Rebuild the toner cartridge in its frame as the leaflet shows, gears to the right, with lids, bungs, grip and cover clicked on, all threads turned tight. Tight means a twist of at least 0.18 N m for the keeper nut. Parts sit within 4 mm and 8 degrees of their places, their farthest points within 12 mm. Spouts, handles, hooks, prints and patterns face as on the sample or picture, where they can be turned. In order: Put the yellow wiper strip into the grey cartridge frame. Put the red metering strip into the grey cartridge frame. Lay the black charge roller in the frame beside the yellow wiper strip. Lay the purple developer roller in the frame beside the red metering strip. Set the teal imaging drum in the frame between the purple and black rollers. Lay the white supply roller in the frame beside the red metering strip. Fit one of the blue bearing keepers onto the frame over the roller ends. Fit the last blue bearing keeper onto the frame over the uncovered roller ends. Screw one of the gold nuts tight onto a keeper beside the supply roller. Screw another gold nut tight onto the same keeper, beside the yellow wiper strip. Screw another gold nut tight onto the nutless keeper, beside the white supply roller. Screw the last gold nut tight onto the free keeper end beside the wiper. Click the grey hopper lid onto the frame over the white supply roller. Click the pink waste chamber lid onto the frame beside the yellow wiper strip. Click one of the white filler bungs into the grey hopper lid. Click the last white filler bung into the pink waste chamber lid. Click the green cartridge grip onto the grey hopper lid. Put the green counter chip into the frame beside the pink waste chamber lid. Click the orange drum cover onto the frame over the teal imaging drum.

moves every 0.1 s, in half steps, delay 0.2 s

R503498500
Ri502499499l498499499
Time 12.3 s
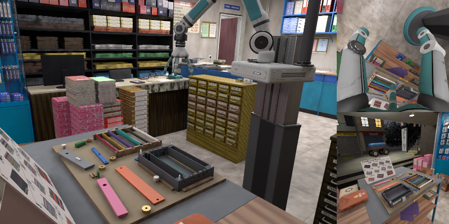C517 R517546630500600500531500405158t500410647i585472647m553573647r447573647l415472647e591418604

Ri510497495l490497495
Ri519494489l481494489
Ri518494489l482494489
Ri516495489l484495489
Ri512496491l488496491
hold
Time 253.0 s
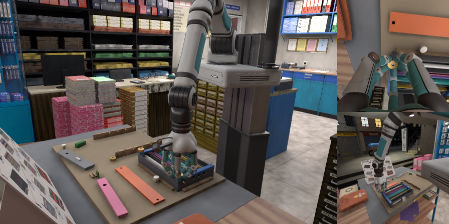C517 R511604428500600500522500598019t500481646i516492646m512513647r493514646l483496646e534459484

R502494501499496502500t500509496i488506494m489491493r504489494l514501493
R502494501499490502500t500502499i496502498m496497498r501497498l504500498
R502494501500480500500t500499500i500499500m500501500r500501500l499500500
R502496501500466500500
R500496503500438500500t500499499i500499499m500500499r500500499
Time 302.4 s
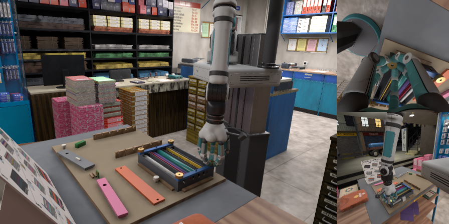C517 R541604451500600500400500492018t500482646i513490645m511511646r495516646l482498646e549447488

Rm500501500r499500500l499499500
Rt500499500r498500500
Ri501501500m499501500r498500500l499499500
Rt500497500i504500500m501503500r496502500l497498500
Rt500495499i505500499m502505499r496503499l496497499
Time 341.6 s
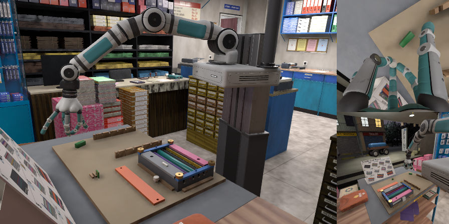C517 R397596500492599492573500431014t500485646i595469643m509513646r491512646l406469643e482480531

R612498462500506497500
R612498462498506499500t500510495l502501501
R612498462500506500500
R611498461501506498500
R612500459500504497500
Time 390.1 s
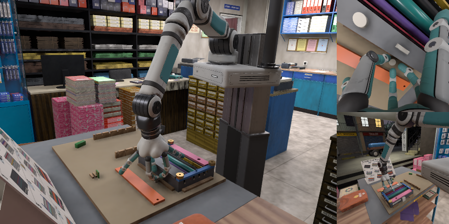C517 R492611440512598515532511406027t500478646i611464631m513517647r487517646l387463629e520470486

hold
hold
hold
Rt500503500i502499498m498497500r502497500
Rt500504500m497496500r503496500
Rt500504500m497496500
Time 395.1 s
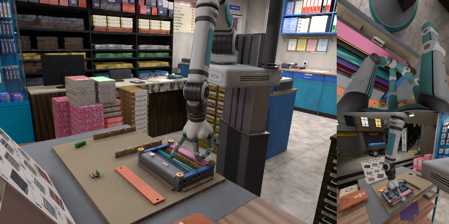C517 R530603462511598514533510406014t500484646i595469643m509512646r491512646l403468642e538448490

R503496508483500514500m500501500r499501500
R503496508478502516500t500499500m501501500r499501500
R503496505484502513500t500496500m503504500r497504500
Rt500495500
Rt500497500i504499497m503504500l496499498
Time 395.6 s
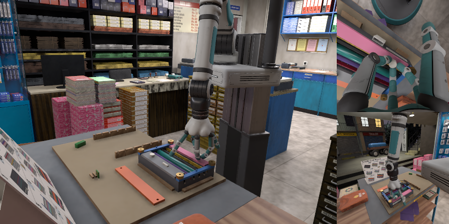C517 R531603462503600503532502405018t500482646i595469643m510513647r490513646l403468642e541444492

R500498503i510497493m501502500l491497494
Ri514496490l489496492
Ri512496491r499501500
Ri509497493l495499496
Ri505498495l494498495
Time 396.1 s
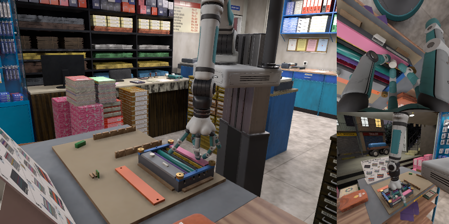C517 R531602462500600500531500405027t500478646i603467637m513517646r488517646l396466637e542443493

hold
Ri503499497l497499497
Ri502499498
Rl498499498
R502496501i503499497l497499497
R500494503
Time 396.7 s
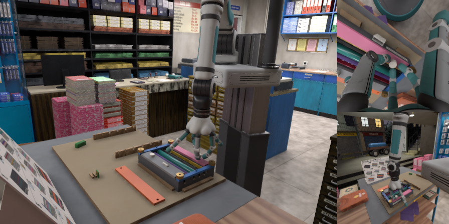C517 R531602462500600500531500405028t500478646i610464632m513517646r487518646l389464631e541443493

R500496503l499500499
Ri503499497l499500499
Ri503499497
Rl498499498
hold
Rt500502500i502500498m498498500r502498500
Rt500504500m497496500r502497500l499500499
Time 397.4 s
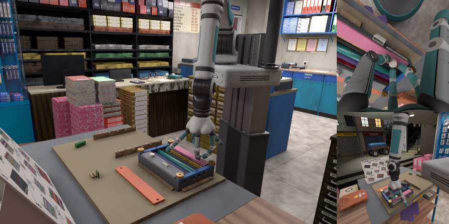C517 R531602462500600500531500405028t500478646i611464631m513517646r487518646l389464631e542443493

Rr502497500
Rt500504500i502499498m497496500r503496500
Rt500504500m497496500r503496500
Rt500504500m497496500r503496500
Rt500499500m500500499r503496500
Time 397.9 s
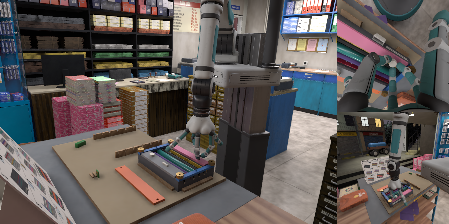C517 R531602462500600500531500405018t500483646i610464631m510513647r490514647l389464631e542443493

Rt500502499m498497498r501498499
Rt500507496i499500501m496494496r503496496l501500500
Rt500509495i495502504m495494496r503496496l504501504
Ri493502506l507502506
Ri494502505l506502505
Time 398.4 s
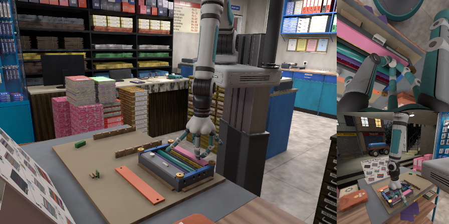C517 R530602462500600500531500405015t500484646i611464631m509512647r491512646l391464632e542443493

Rt500507497i494502505m496494497r504495497l506502504
Ri494502504l504501503
hold
R502500501i497501502l504502503
R502502501i495502503l502501501
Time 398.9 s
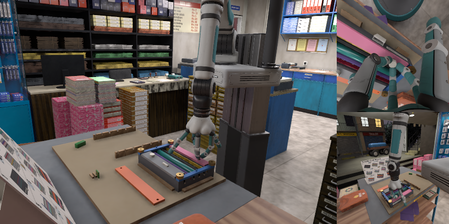C517 R531602462500600500531500405015t500484646i601467639m508512647r491512646l398467639e542443493

R502504501
R502506501m497493496l501500500
R502506501t500508496i497501502m496492496l504501502
Rt500509495i497501502m495492495r505494496l505502503
Rt500510494m495492495r505493496l505502503
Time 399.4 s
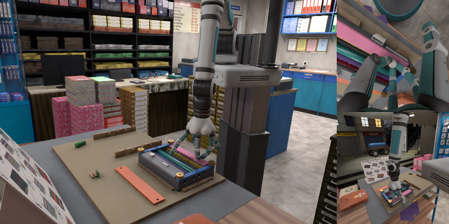C517 R531603462500600500531500405014t500484646i595469642m509512647r491512646l402468641e542443493

Ri499500500l505501502
hold
R502508504t500517490i502499499m491486491r509488492l501500500
R502518507t500526482i500500499m485479484r514481485
R502526510t500528480i499500500m484478482r515479483l500501500
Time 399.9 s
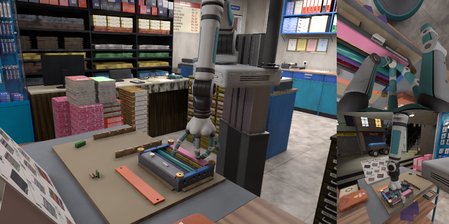C517 R531603462500600500531500405014t500485646i593470644m509512646r491512646l409470644e542443492

R502528510m484478481l501501501
R502530510i497501501r515479483l502501501
Rt500527480m484478482
R501518508
R499504504
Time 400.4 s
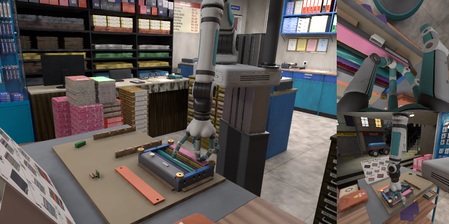C517 R531605462500600499531499405012t500486645i591470644m508511645r492511645l410471645e541445491

R499496502
hold
R500498503
hold
Rt500525482i499500501m484479482r514480484l501500500
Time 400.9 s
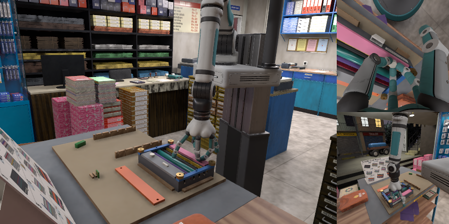C517 R531605462500600500531500405012t500486645i589471645m509512646r492512645l411471645e541445492

Rt500520488i498501501m487483487r511484489l502500501
Rt500519488i499501501r510485489l501500501
hold
R499500502m488483487
hold
Rt500521486m487482486r511484488l499500499
Rt500524484i500499500m485480484r513482486
Rt500519488m488484488r510485489
Rt500507497i500500499m496494497r504495497l500500501
Rt500499500i500501500m500501500r499500500l501500501
Rm500501500r499501500
R500500503t500499500m500501500
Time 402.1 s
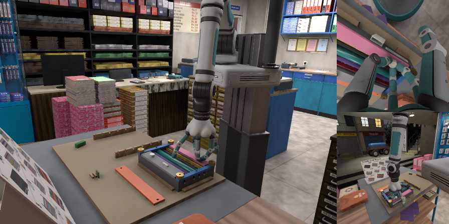C517 R531604462500600500531500405014t500485646i588471645m509512647r492512646l410471645e541445491

Rm500501500r499501500
Rt500498500m501502500r499502500
Rt500498499
Rm502502500
Rt500500499
Rt500501500m501502500
R500494503m501502500
R499490504
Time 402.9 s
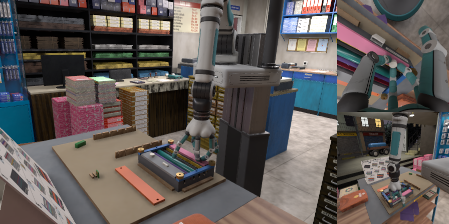C517 R531605462500600500531500405020t500481645i589472645m511514646r490515646l412471646e541445491

Rt500499500i509497495r499501500l491497495
Rt500498501i513495492r498501500l487496492
Ri513495492l487496492
Ri512496492l487496491
Rt500500501i513495490r500500501l486495489
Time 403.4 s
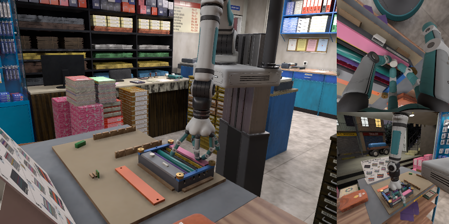C517 R530604462500600500531500405023t500481646i597469640m512516646r489516646l403469641e541444492

Rt500504501m498497501r502497501
hold
Rt500506500m497497500r503496500
Rt500506499m499499499r504495499
Rt500502499r504495499
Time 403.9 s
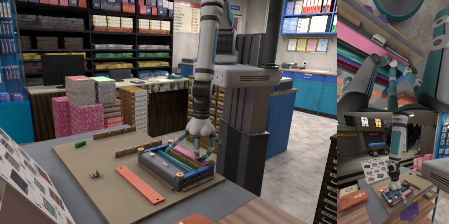C517 R530604462500600500531500405018t500484647i612463630m511515647r490514647l388463630e541444492

Rt500507496i500501500m495494497r504495497l500500501
Rt500518489i496502504m489485491r510487490l503501503
R503500503t500523485i494502505m487482487r512483486l506502505
R503508505i494502505l506502505
R502518507i494502505l506502505
R503524508t500524483i494502505m487482486r514483486l506502505
